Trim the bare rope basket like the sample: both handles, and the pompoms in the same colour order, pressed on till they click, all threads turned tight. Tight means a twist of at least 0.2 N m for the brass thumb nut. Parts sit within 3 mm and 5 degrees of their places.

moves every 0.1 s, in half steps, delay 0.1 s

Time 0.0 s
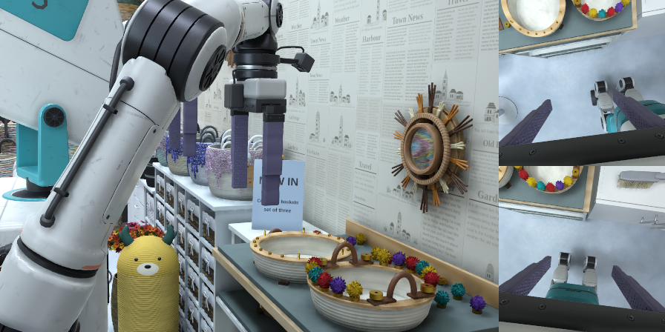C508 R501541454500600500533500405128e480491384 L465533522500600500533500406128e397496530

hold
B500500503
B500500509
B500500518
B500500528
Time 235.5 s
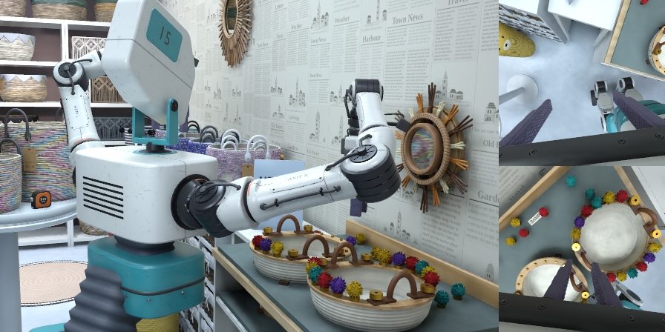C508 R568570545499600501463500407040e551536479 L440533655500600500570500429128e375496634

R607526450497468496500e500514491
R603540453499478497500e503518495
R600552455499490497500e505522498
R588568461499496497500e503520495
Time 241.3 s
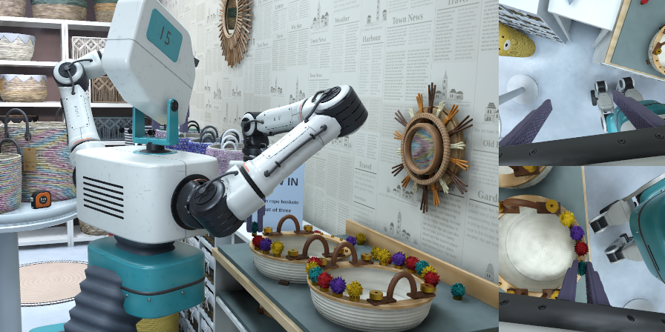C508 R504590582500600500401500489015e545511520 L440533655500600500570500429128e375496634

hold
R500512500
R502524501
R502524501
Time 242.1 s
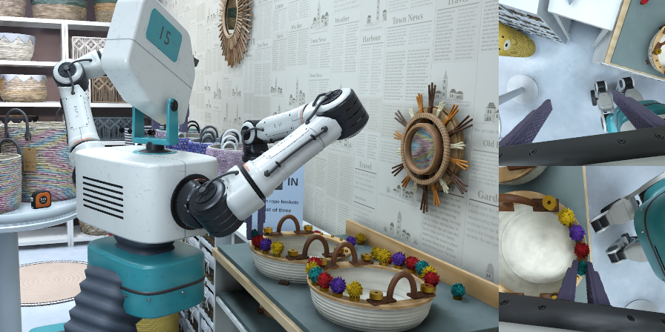C508 R504595582501600500401501489018e546512521 L440533655500600500570500429128e375496634

R500528500
R499528497
R500526496
R500514500
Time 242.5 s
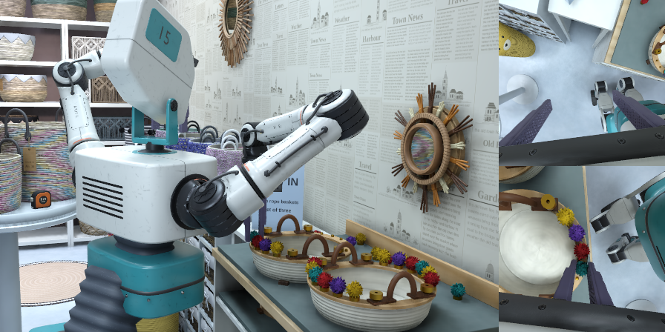C508 R504596582500600500401501489023e546513521 L440533655500600500570500429128e375496634

R502506501
R501502503
R499498502500502500500
hold
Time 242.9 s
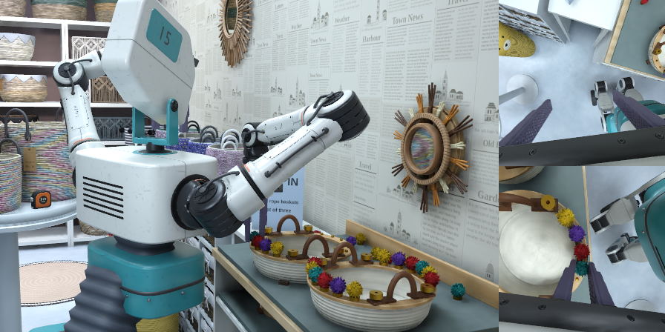C508 R504596582500600500401500490024e546513521 L440533655500600500570500429128e375496634

hold
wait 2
R500496500500500500515
hold
R500498500
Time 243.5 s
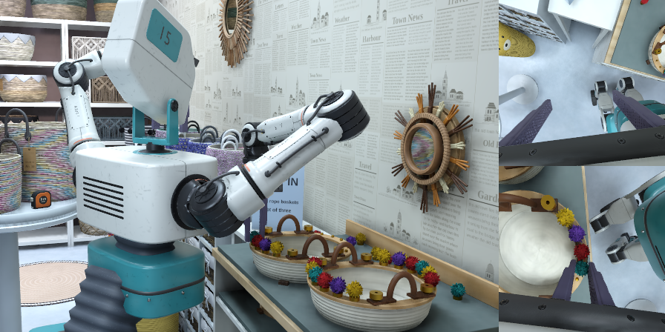C508 R504596582500600500401500490025e546513521 L440533656500600500570500429128e375496634

hold
hold
hold
R502482501
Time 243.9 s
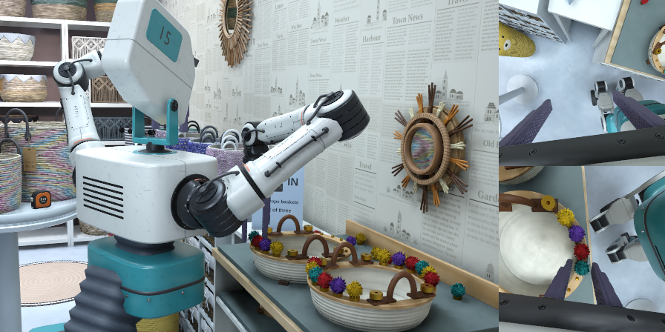C508 R504596582500600500401500490040e546513521 L440533655500600500570500429128e375496634

R505452503e489484486
R523428507498486499500e491486482
R548414515496464498500e501498489
R578426523494444499500e510512503
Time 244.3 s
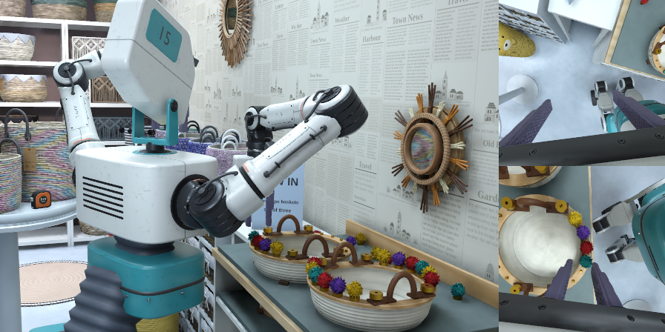C508 R510581584501600499403500477040e545511518 L440533655500600500570500429128e375496634

R600456529491430496500
R611486532492420494500
R612506535492416494500
R609520533492414489500e517534524
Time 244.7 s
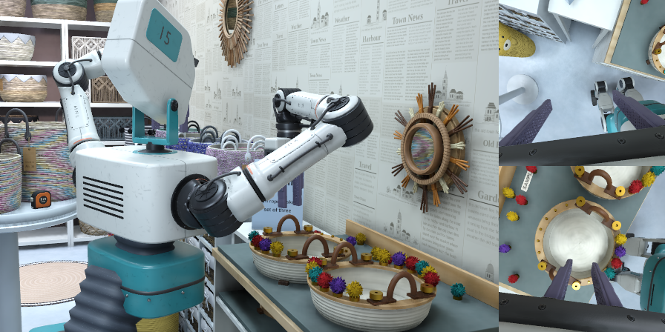C508 R533576591505600495431499427040e549518523 L440533655500600500570500429128e375496634

R604530533495412488500e514530516
R602536532497410488500e517534506
R601542530497412488500e521538499
R602546532500412487500e521540494
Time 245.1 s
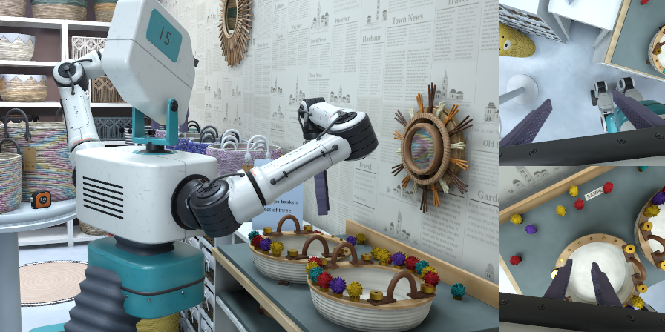C508 R555583598515599498492500400040e553526525 L440533655500600500570500429128e375496634

R603550535502412487500e520542487
R605554536503418488500e520546487
R605558536505424489500e519546489
R594554531504438491500
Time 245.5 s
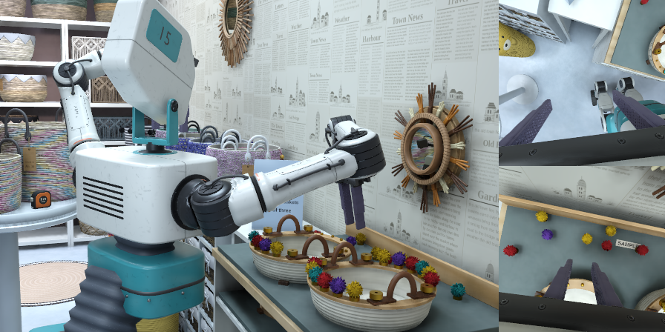C508 R578594605519597512552500415040e557536523 L440533655500600500570500429128e375496634

R572544522504460493500
R544528515504478495500
R518512509
R505502503501498498500
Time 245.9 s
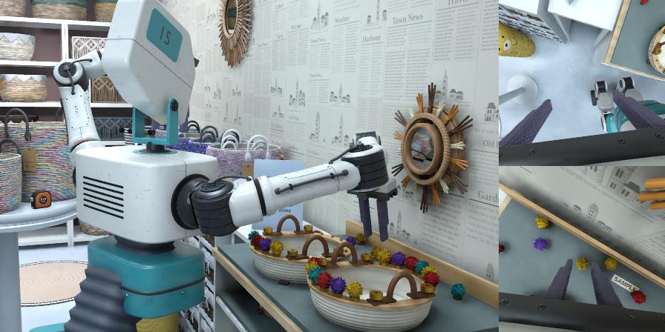C508 R588600609518597518568500427040e559540524 L440533655500600500570500429128e375496634

hold
hold
R500518500
R500534500
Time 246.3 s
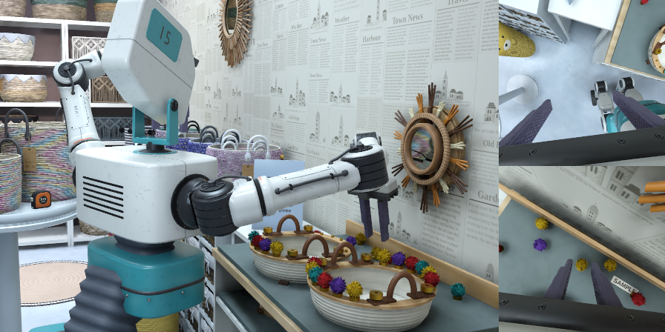C508 R589602609519597518568500427040e559541524 L440533655500600500570500429128e375496634

R501540498
R500536500
R500532500
R500526500
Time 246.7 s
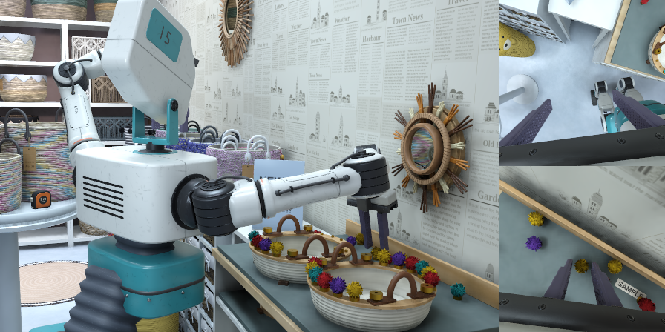C508 R589610609519597518568500427040e560544523 L440533655500600500570500429128e375496634

R500518500
R500510500
hold
hold
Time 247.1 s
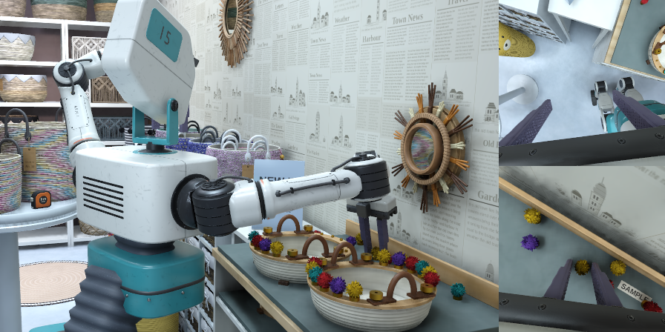C508 R589612609519597518568500427040e560546523 L440533655500600500570500429128e375496634

R500500500
hold
R500500500500500500460
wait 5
R498496499
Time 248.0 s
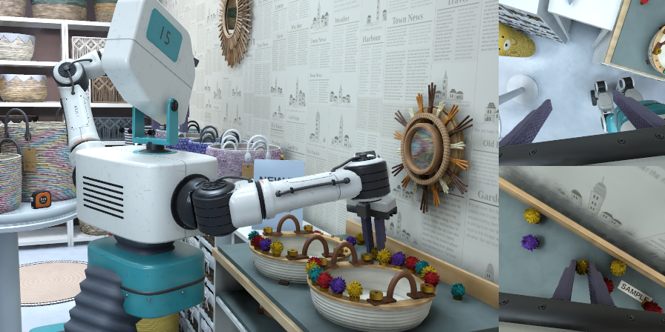C508 R589612609519597518568500427019e560546523 L440533655500600500570500429128e375496634

R490470497
R479442497500498500500
R451426491500492500500
R425424485500486500500
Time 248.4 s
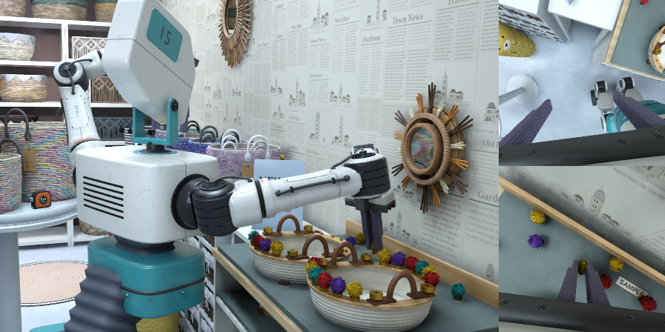C508 R585604608519597518569500428015e559541521 L440533655500600500570500429128e375496634

R407434481500480500500e493464470
R397448478499476502500e493468474
R391460478499474502500e494476477
R386466478499472502500
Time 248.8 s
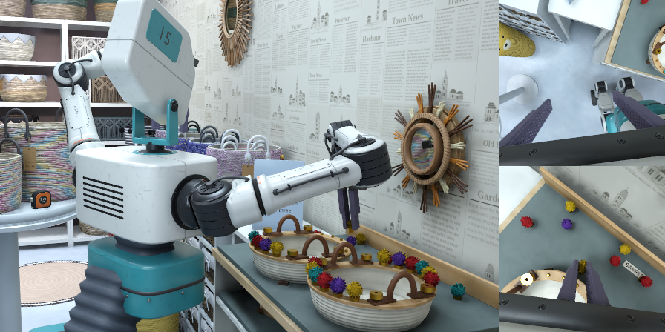C508 R564590604517596521580500440015e558534514 L440533655500600500570500429128e375496634

R384472477499470502500
R384478477496470503500
R382484478498472504500
R381486480499472502500e490474506
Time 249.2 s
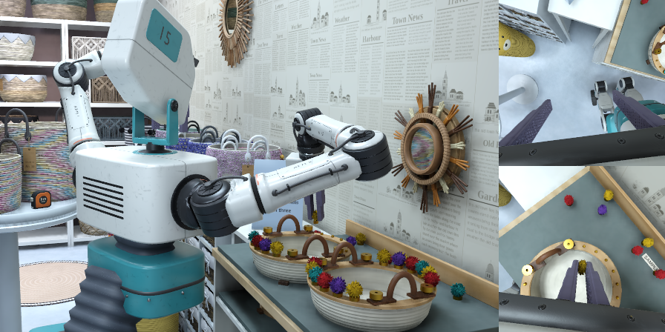C508 R539584598511596524591499459015e557531513 L440533655500600500570500429128e375496634

R380492477499474502500
R382498478499476502500
R396508480499480502500
R417518484499486502500
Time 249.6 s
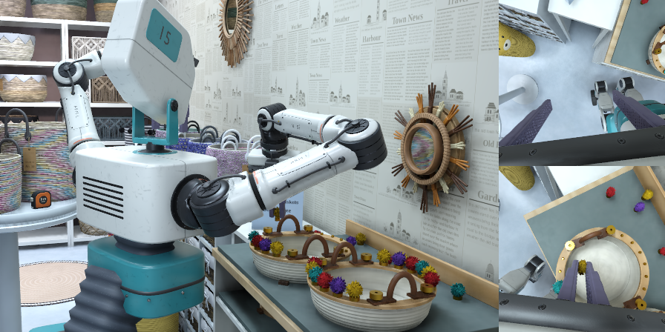C508 R513583593507596526597499476015e554525518 L440533655500600500570500429128e375496634

R451532491e497496521
R483538498e503506508
R497526501
R500510500
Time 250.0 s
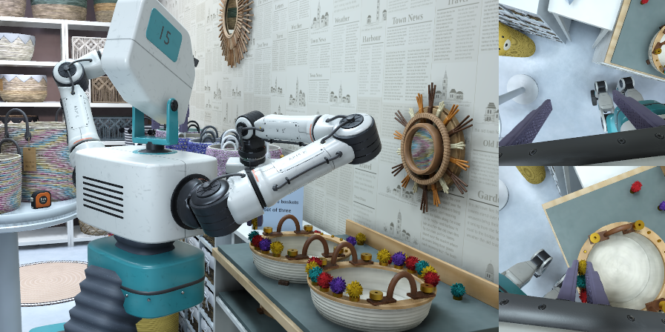C508 R505590591505597525598500481016e554525521 L440533655500600500570500429128e375496634

hold
hold
R502512501
R502522501
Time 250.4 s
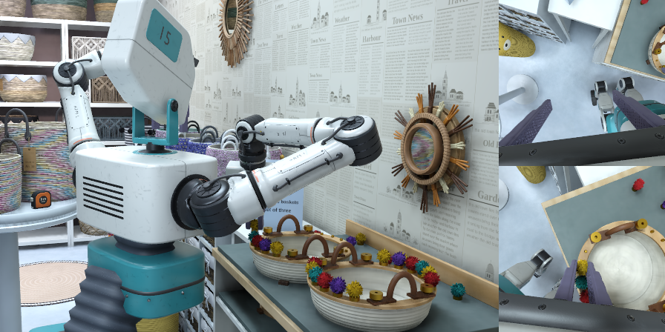C508 R505590592505597526598500481021e554526521 L440533655500600500570500429128e375496634

R503524499
R501518498
R500518500
R499520502
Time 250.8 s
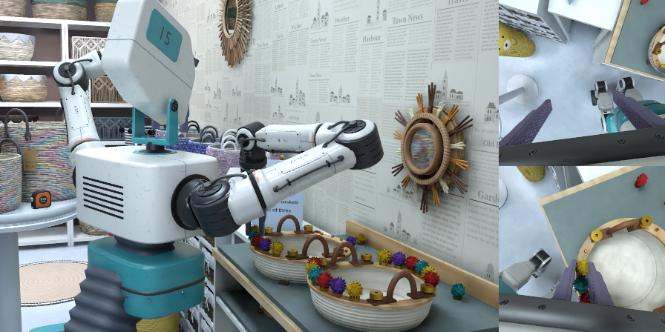C508 R505595591505597526598500481024e555528521 L440533655500600500570500429128e375496634

R500518500
R502520501
hold
hold
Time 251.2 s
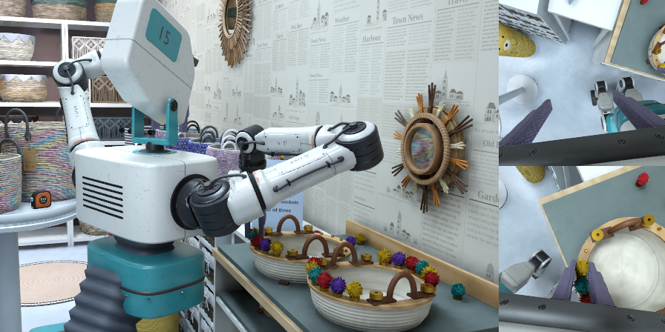C508 R505596591506596526598500481025e555529521 L440533655500600500570500429128e375496634

R502514501
R502508501
R502504501
R502500501
hold
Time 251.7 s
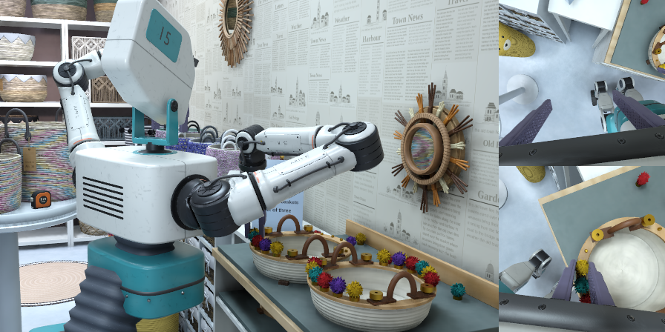C508 R505596591505597526598500481025e555529522 L440533655500600500570500429128e375496634

hold
R502498501500500500515
hold
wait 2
R500500500
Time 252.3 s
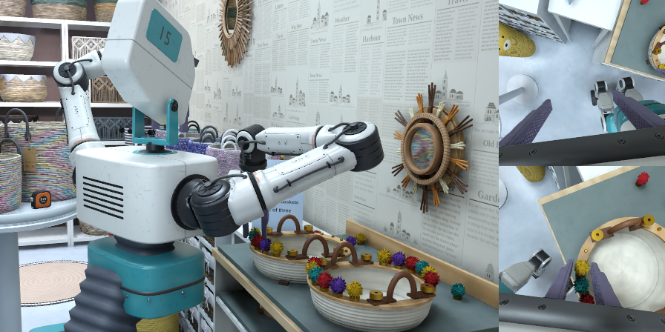C508 R505596591505597526598500481040e555529522 L440533655500600500570500429128e375496634

hold
R501484503
R504456506e492478494
R516434521e488474497
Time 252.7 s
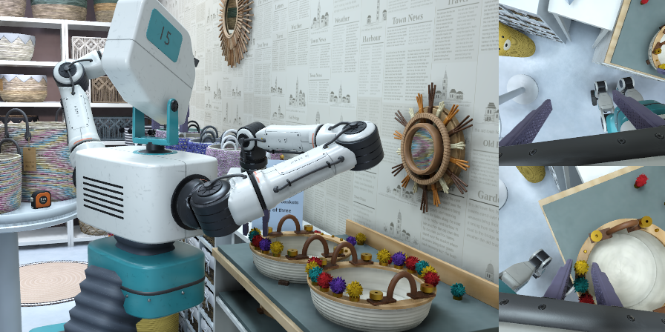C508 R505591592505596526598500481040e554526521 L440533655500600500570500429128e375496634

R536428544500504500500e488480510
R554442567500506500500e489488526
R565468581500508500500e492498539
R571494586500510500500e492508547
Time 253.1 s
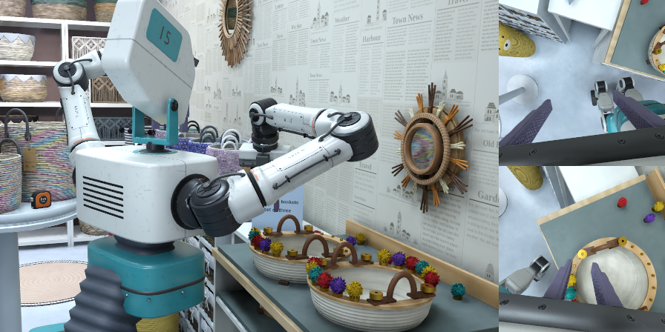C508 R516579606506597525597500477040e552524526 L440533655500600500570500429128e375496634

R573510587500512500500e492514552
R572522589501512498500e493520555
R570532588501512498500e490522557
R571540586503512499500e488526561
